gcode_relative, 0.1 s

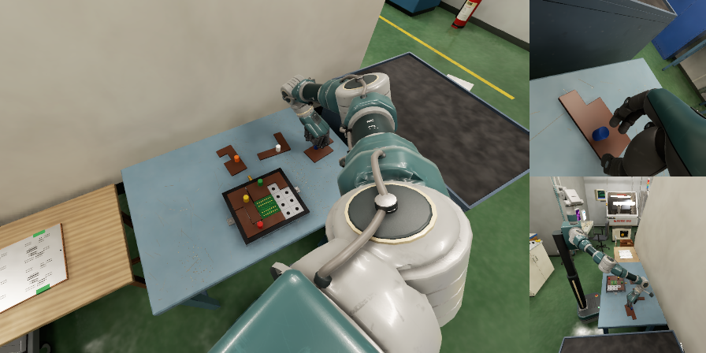R 392 -587 52, 1 2 -100, -97 -26 -2, 34, tips 15 22 124, 24 72 125, 6 71 125, -10 40 66, -22 39 59. Base. Head -44 58. Camera 103 -54 725, 38 -36 -85, -69 -72 0

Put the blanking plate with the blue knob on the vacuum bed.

G91 G1 X-0.7 Y-0.9 Z-0.2
